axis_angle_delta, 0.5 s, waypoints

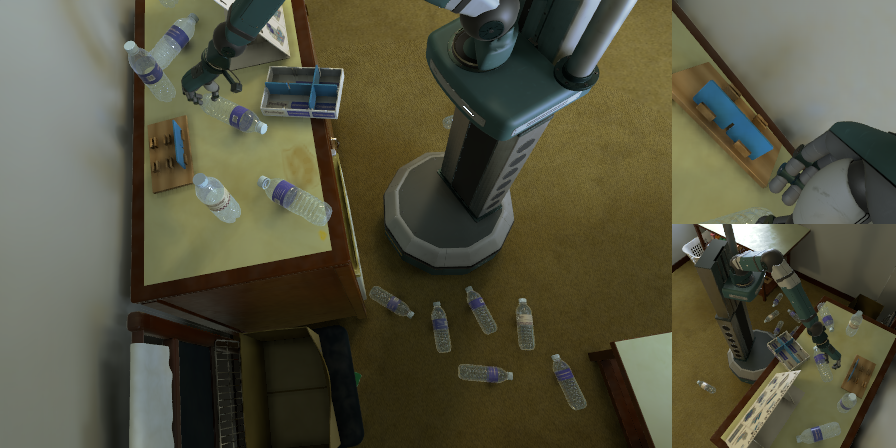R 653 -355 1070, 3 -19 -98, 93 -35 10, 22, tips 16 28 125, 22 66 125, 4 66 125. Base. Camera 615 507 2001, -8 -36 -93, -86 49 -12

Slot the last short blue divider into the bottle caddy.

position: 0.6 -0.1 0.1; rotation: -0.48 -0.88 0.05 0.6; thumb: 0.0 0.0 0.0; index: 0.0 0.0 0.0; middle: 0.0 0.0 0.0
